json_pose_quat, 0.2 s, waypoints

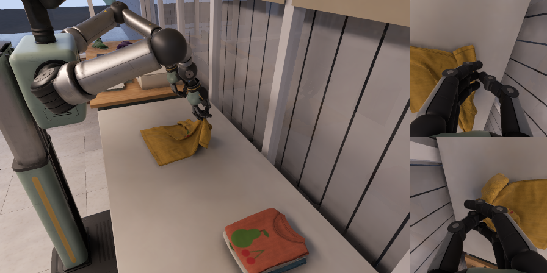R 602 -105 194, 34 1 -94, -94 -3 -34, 0, tips 0 7 141, 23 -15 138, 0 19 152, -23 -15 138. L 593 167 193, 33 1 -94, 94 5 33, 0, tips 0 8 145, 23 -2 146, 0 -6 147, -23 -2 146. Base. Camera 180 -1040 754, 34 76 -55, 91 -41 1
{"right": {"position": [0.602, -0.105, 0.194], "rotation": [0.124, -0.707, 0.687, -0.118], "gripper": 0.000, "thumb": [0.000, 0.007, 0.141], "index": [0.023, -0.015, 0.138], "middle": [0.000, 0.019, 0.152], "ring": [-0.023, -0.015, 0.138]}, "left": {"position": [0.593, 0.167, 0.193], "rotation": [0.119, 0.679, 0.715, 0.121], "gripper": 0.000, "thumb": [0.000, 0.008, 0.145], "index": [0.023, -0.002, 0.146], "middle": [0.000, -0.006, 0.147], "ring": [-0.023, -0.002, 0.146]}, "base": [0.000, 0.000, 0.000]}

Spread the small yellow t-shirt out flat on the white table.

{"right": {"position": [0.605, -0.110, 0.194], "thumb": [0.000, 0.026, 0.125], "middle": [0.000, -0.016, 0.136], "ring": [-0.023, -0.014, 0.138]}, "left": {"position": [0.593, 0.166, 0.192], "rotation": [0.114, 0.679, 0.715, 0.118], "gripper": 0.004, "thumb": [0.000, 0.015, 0.145], "index": [0.023, -0.012, 0.147], "middle": [0.000, -0.012, 0.147], "ring": [-0.023, -0.012, 0.147]}}
